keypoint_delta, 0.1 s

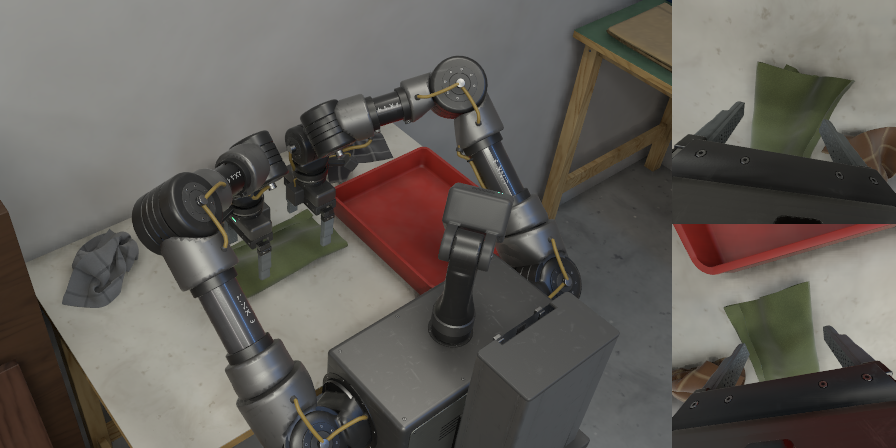R -16 1145 1201, -1 100 0, 60 1 -80, 105. L -132 1150 1112, 0 100 1, -60 -1 80, 105. Base. Camera 1212, 2 69 72, 100 -3 0

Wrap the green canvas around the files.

R506505493500500498500499498 L500500500501502499501500499 B500500500
